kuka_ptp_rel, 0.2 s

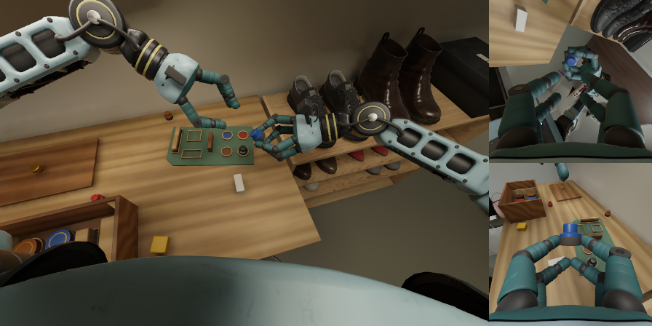R joints 53 58 -65 119 -62 42 -146, 403 -17 975, 0 91 -42, 100 0 0, 24, tips 19 -20 131, 19 20 131, -19 7 126, -19 -7 126. L joints 89 63 -79 117 -50 62 1, 398 69 1069, -10 -77 -63, 71 -50 50, 30, tips 19 23 131, 19 -23 131, -19 -23 131, -19 23 131. Torso joints 671. Base. Camera 120 6 1354, 50 4 -87, 8 -100 0

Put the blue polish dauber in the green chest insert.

R: GRIP(9.2)
L: PTP_REL {A1 -1.51, A2 -0.28, A3 -0.19, A4 0.26, A5 0.15, A6 -1.97, A7 -1.38}
L: GRIP(30.1)
